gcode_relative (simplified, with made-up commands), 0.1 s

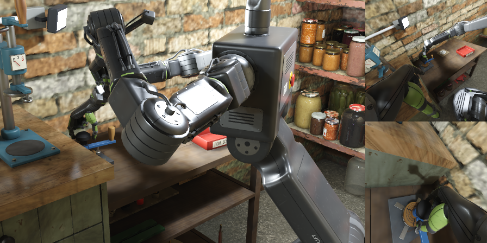R 627 -81 109, 0 0 -100, 95 30 -1, 38, tips 16 11 124, 15 83 126, 6 44 71, -9 40 62, -22 39 57. L 289 227 409, -20 -26 -95, -77 64 -1, 72, tips 15 12 123, 15 -106 124, 6 -44 74, -10 -40 66, -21 -39 60. Base. Camera -222 1167 750, 33 -87 -37, -93 -36 1

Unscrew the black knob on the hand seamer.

T1 G91 G1 X0.4 Y-0.4 Z-0.2 A0.0 B0.0 C-10.9 S37.7
T1 M100 (ring) -0.1 0.4 1.2
